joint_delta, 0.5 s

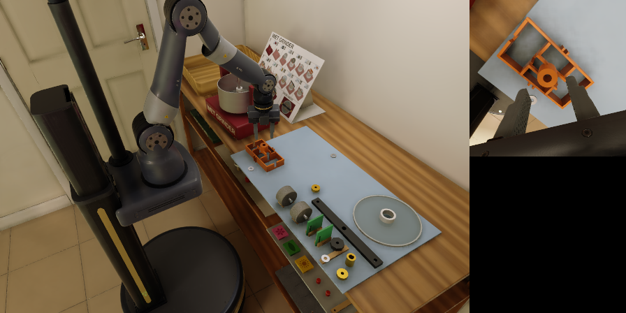R joints 4 32 102 0 46 113, 447 -30 119, 0 0 -100, 89 -46 0, 46. Torso joints 515. Base. Camera -44 -858 841, 31 70 -65, 89 -46 -7

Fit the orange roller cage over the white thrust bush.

R499526507500467501500 B500500500
